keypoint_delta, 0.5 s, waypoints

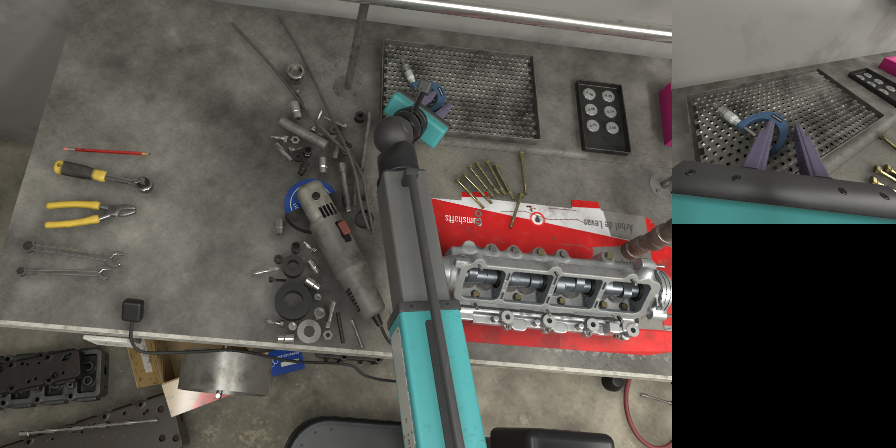R 333 1001 672, 52 54 65, 78 0 -63, 34. Camera 1941, 9 93 35, 100 -10 0

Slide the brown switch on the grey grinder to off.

R484431477495501503504501496
